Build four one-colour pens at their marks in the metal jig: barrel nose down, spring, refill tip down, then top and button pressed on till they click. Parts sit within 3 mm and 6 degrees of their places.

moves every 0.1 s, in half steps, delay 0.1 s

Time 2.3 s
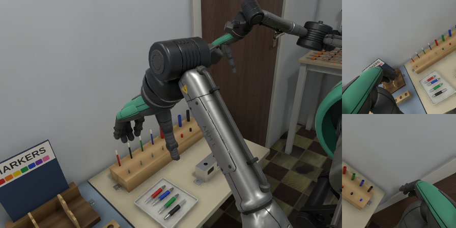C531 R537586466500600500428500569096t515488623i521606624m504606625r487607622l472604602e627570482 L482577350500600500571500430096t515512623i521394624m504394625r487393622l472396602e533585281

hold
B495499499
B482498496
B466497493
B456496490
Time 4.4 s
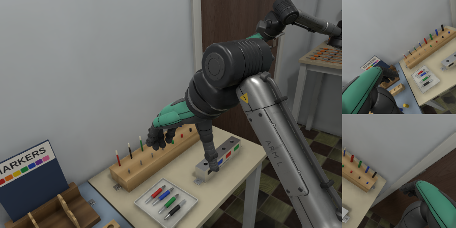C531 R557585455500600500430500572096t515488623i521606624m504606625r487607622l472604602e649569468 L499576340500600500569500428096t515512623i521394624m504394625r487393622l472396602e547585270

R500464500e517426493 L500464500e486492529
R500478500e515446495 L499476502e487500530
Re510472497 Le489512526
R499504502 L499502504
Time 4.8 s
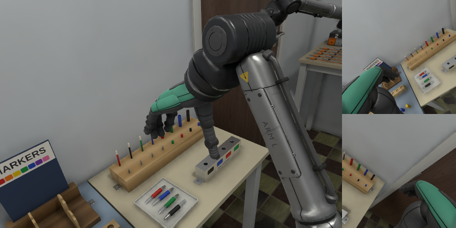C531 R558578455500600500430500572096t515488623i521606624m504606625r487607622l472604602e652554467 L499569340500600500569500428096t515512623i521394624m504394625r487393622l472396602e544585276

hold
hold
hold
hold
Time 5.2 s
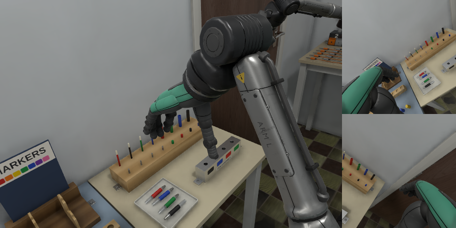C531 R557579455500600500430500572096t515488623i521606624m504606625r487607622l472604602e652553467 L499570341500600500569500428096t515512623i521394624m504394625r487393622l472396602e543586278

Lr500504501
Li501500500m501500500r500524499l501512505
Li502500500m502500500r501557481l504543504
Li502500500r502559455l507562480
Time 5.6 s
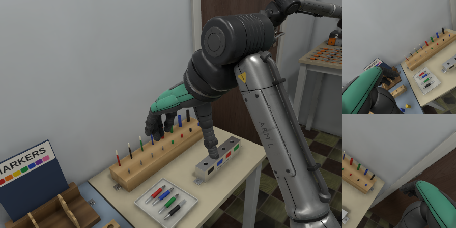C531 R557579455500600500430500572096t515488623i521606624m504606625r487607622l472604602e652553467 L499570341500600500569500428096t515512623i522395624m505394625r487410622l473404606e543586278

Lr503537450l505549456
Lr501511468l503521457
Lr501501489l500501476
Lr500500497l500499493
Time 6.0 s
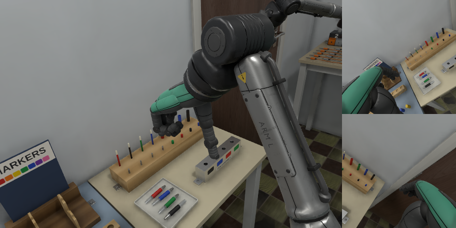C531 R557579455500600500430500572096t515488623i521606624m504606625r487607622l472604602e652553467 L499570341500600500569500428096t515512623i523394624m506394625r490461570l478461562e543586278

R504502501499498504500 Lt500497501i500507501m500504500r500499496l500499497
R515512505499492515500 Lt500491501i500512501m500509500
R529524508498486529500 L502500501t500489501i501514500m500512500
R542538513496478541500 L502500501t500489500i501512500m500512500e505498493
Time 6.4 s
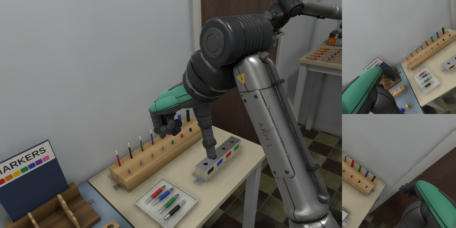C531 R559581455493600499428495569096t515488623i521606624m504606625r487607622l472604602e656555468 L499570341500600500569500428088t515506624i523404625m506400625r490460567l478461560e543586278

R550544515495474549500 Lt500488500i500512500m500512500
R552548514494472553500 Lt500487500i500513500m500512500
R550550513494472553500 Lt500486500i500512500m500512500
R548550515494472553500 Lt500488500i500512500m500512500
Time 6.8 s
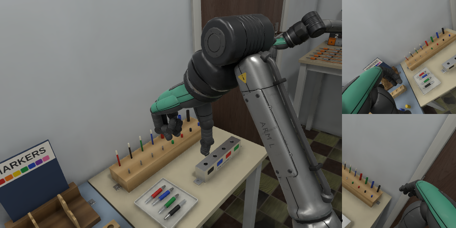C531 R568590458459591491422470555096t515488623i521606624m504606625r487607622l472604602e685567471 L499570341500600500569500428057t515491624i524421625m506416625r490460566l478460560e544586277

R546546514495474549500 Lt500490500i500512500m501512500
R537538511495480539500 Lt500491500i500512500m501512500
R525530509496486528500 Lt500490500i500505500m500512500
R518526509496488524500 L500500500t500490500i500505500m500505500
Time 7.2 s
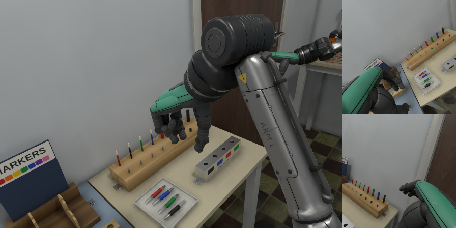C531 R576598461435573479427447544096t515488623i521606624m504606625r487607622l472604602e708572464 L499570341500600500569500428030t515478624i524435625m507431625r490460566l478460560e544586277

R517526506496488522500 Lt500491500m500506500
R518536504497488520500 Lt500496500
R518552504497488520500 Lt500497499i499503499m500503499
R517564506497490520500 Lt501486496i499508498m499507497r500500497l501500498
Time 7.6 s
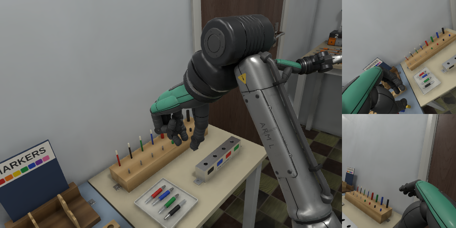C531 R579605462426561471433437539096t515488623i521606624m504606625r487607622l472604602e713578460 L499570341500600500569500428015t515469625i524439625m507438626r490460566l478460560e544586277

R514566507498492516500e499544485 Lt500499500i500499500m499500500r500500499l501500500
R509562503499496510500e491526495 Li501497501m500499501
R504548501e492516499 Lr500500501
R501528498499500502500
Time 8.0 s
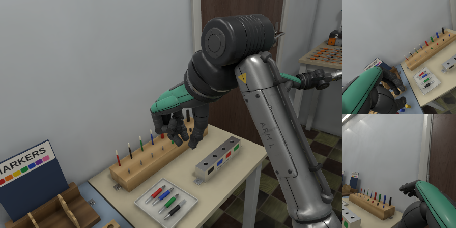C531 R582618463422553467438431537096t515488623i521606624m504606625r487607622l472604602e713588457 L499570341500600500569500428011t515466624i524439625m506440625r490460565l479461559e544586277

hold
hold
hold
hold
L498502506
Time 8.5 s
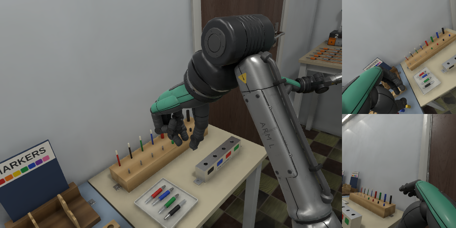C531 R581620463421552467438430537096t515488623i521606624m504606625r487607622l472604602e713589457 L499570341500600500569500428013t515467624i524439626m506439625r490460566l479461559e544586277

L493508514
L486514527501500498500
L482522540503502499500e494496506
L478532550503502499500e492498510
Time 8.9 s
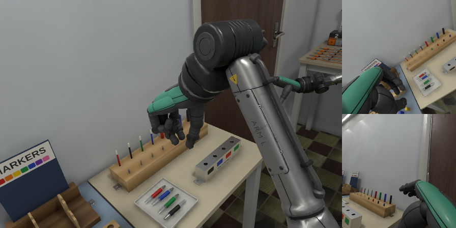C531 R581620463421552467438430537096t515488623i521606624m504606625r487607622l472604602e713589457 L497573346501600500568500427013t515467624i524439626m506439625r490460566l479461559e543584278

L473542558503500499500e493498508
L471552564503500499500e491492507
L470562566503500499500e491492507
L469574563503498499500e491492507
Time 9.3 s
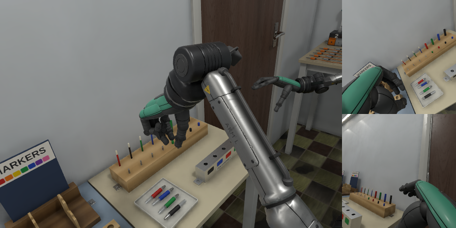C531 R581620463421552467438430537096t515488623i521606624m504606625r487607622l472604602e713589457 L491582358502600501568499427013t515467624i524439626m506439625r490460566l479461559e541583279

L471582560e494494504
L471590551502496501500e494492506
L475594542e494490504
L476598532501496503500e495488502
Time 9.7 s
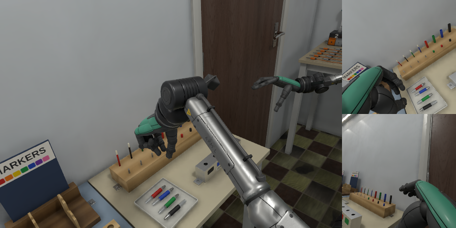C531 R581620463421552467438430537096t515488623i521606624m504606625r487607622l472604602e713589457 L484603370503600502570499428013t515467624i524439626m506439625r490460566l479460559e539579281

L480598521499496502500e498492499
L482592509e498488499
L485588499499498502500e499486497
L488578492499498504500e499488496
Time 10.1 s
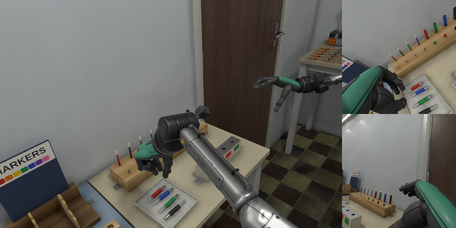C531 R581620463421552467438430537096t515488623i521606624m504606625r487607622l472604602e713589457 L480623373503600501571499430013t515467624i524439626m506439625r490460566l479460559e538577281

L491566488499498502500e499490497
L493552489499498502500e498490499
L495534490499498502500e501494498
L498522493e500498500
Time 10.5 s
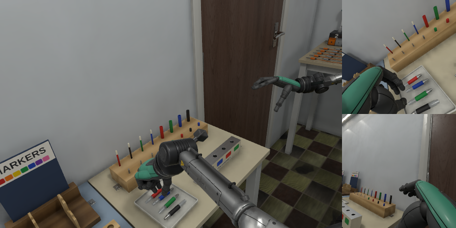C531 R581620463421552467438430537096t515488623i521606624m504606625r487607622l472604602e713589457 L479634371501600500572499431013t515467624i524439626m506439625r490460566l479461559e538576281

L501510496
hold
hold
hold
hold
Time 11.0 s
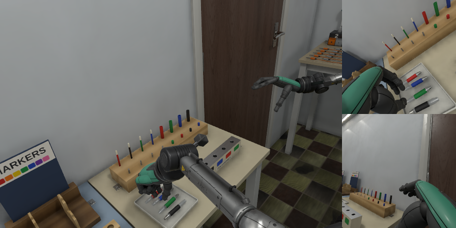C531 R581620463421552467438430537096t515488623i521606624m504606625r487607622l472604602e713589457 L479636370501600500572499431013t515467624i524439626m506439625r490460566l479461559e538575280

L500516500
L499532502498502499500
L501542503
L502544501
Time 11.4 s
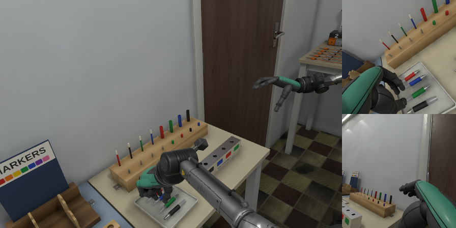C531 R582620463421552467438430537096t515488623i521606624m504606625r487607622l472604602e713589457 L479640370502600499572498430013t515467624i524439626m506439625r490460566l479460559e538577281

L502542501499500502500
L500536500
L500528500
L500520500
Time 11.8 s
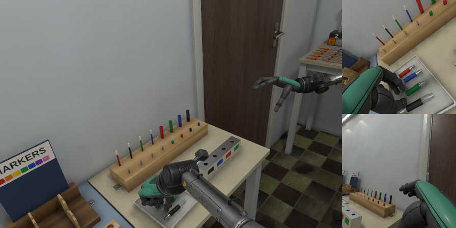C531 R581620463421552467438430537096t515488623i521606624m504606625r487607622l472604602e713589457 L479649370501600499572498430013t515467624i524439626m506439625r490460566l479461559e538582283

hold
hold
hold
Lt500495500i500505500m500505500
hold
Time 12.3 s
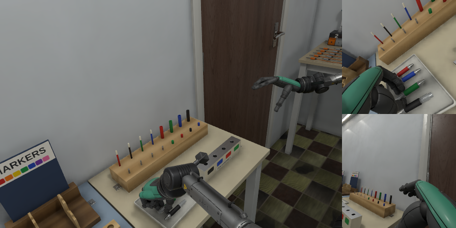C531 R582620463421552467438430537096t515488623i521606624m504606625r487607622l472604602e713589457 L479650370501600499572499430013t515467624i524439625m506439625r490460566l479461559e538583283

Lt500495500i499506500m500505500
Lt500497499i499502499m500501499
Li499501499r500500499l500500499
Lr500500498
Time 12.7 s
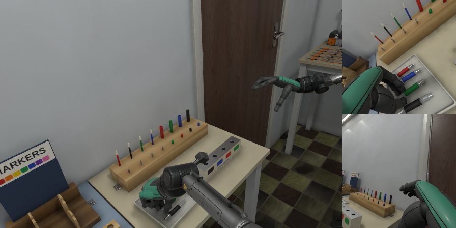C531 R582620463421552467438430537096t515488623i521606624m504606625r487607622l472604602e713589457 L479650370501600499572499430009t515466625i524442626m506442626r490460566l479461559e538583283

L500500500l500500498
L500498500
L500494500
L500488500
L500476500
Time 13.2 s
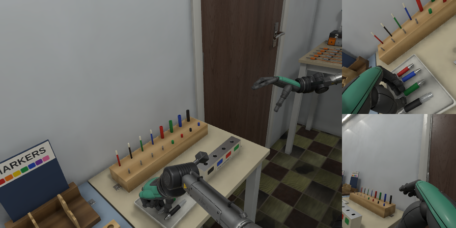C531 R581620463421552467438430537096t515488623i521606624m504606625r487607622l472604602e713589457 L479649370501600499572498430009t515466625i524441626m506442625r490460564l479460557e538582283

L500462500
L500442500
L500420500
L507404505501504504500
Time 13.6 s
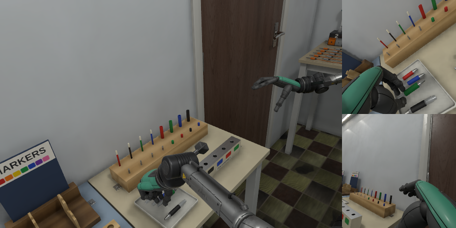C531 R581620463421552467438430537096t515488623i521606624m504606625r487607622l472604602e713589457 L479640370501600499572499430009t515466625i524441626m506442625r490460564l479460557e538579282

L517400512499508510500
L533410526497514520500
L551432541497522533500
L567460551495528543500
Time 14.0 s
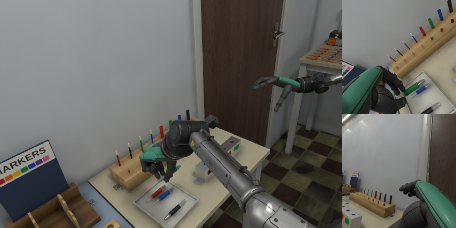C531 R581620463421552467438430537096t515488623i521606624m504606625r487607622l472604602e713589457 L483620374489599498566506425009t515466625i524441626m506442625r490460564l479460557e538571279

L574482556496532547500
L575496558496532547500
L573502557495532549500
L573502557495532549500
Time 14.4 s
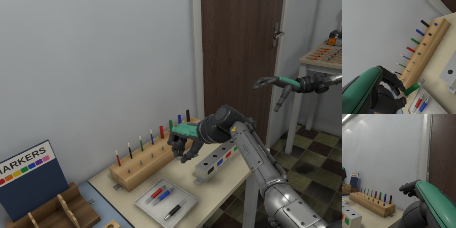C531 R582620463421552467438430537096t515488623i521606624m504606625r487607622l472604602e713589457 L498616387455589501542522412009t515466625i524441626m506442625r490460564l479460557e538572279

L572500555495532549500
L573500553495532549500
L572502555497532550500
L570502554497532550500e508558532
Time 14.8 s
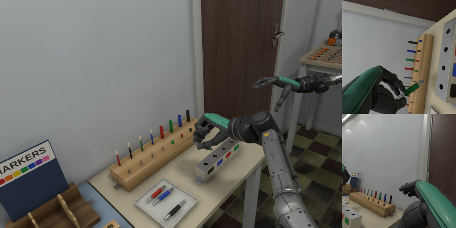C531 R581620463421552467438430537096t515488623i521606624m504606625r487607622l472604602e713589457 L512616399427568512510528404009t515466625i524441626m506442625r490460564l479460557e538586285

L570502554495532549500e508552532
L568502554495532549500
L568504554495532549500
L567506551495532549500
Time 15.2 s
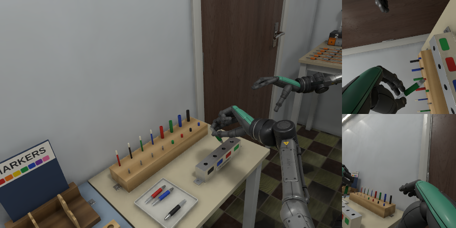C531 R581620463421552467438430537096t515488623i521606624m504606625r487607622l472604602e713589457 L528615413412535531475521405009t515466625i524441626m506442625r490460564l479460557e541600294

L566504553496532547500
L562510552497530545500
L556520545497528544500
L541532534498522531500
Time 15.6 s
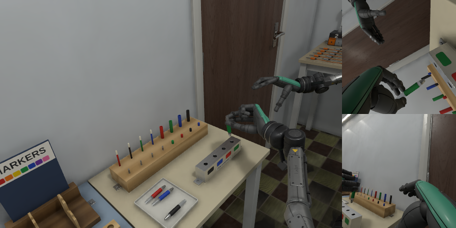C531 R581620463421552467438430537096t515488623i521606624m504606625r487607622l472604602e713589457 L540616424412509548453507412009t515466625i524441626m506442625r490460564l479460557e543607299

L520538516498512516500
L505532504e504504501
Le497498501
L498504499
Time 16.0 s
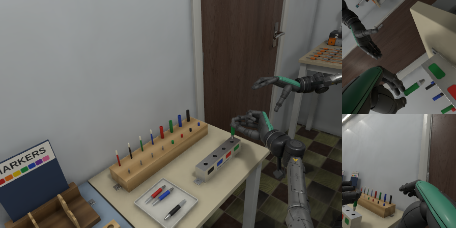C531 R581620463421552467438430537096t515488623i521606624m504606625r487607622l472604602e713589457 L544622427416499554446500416009t515466625i524441626m506442625r490460564l479460557e545610301

L500500500
hold
hold
hold
L500498500
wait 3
L498512499498500499500
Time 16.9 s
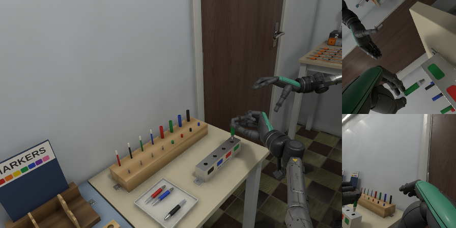C531 R581620463421552467438430537096t515488623i521606624m504606625r487607622l472604602e713589457 L544622427416500554446500416009t515466625i524441626m506442625r490460564l479460557e545610301

L497526501496500501500
L498534499
L500534500498500499500
L500532500
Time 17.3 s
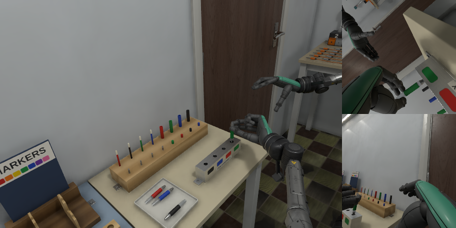C531 R581620463421552467438430537096t515488623i521606624m504606625r487607622l472604602e713589457 L543627427416500554446498416009t515466625i524441626m506442625r490460564l479460557e546611301

L500530500
L500532500
L501532498
L501520498
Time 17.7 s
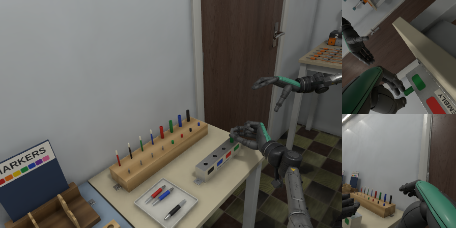C531 R581620463421552467438430537096t515488623i521606624m504606625r487607622l472604602e713589457 L543634427416501554446499416009t515466625i524441626m506442625r490460564l479460557e548613302

hold
L500500500
hold
Lt500498500i500501500
L500500500t500499500m500501500
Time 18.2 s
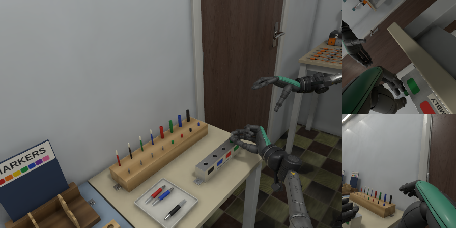C531 R581620463421552467438430537096t515488623i521606624m504606625r487607622l472604602e713589457 L543636427416501554446499416009t515466625i524441626m506442625r490460564l479460557e549614302

Lt500501500i500499500m500499500
Lt500501500i500498500m500498500
L500496500t500502500i500497500m500497500
L500478500i500498500m500498500
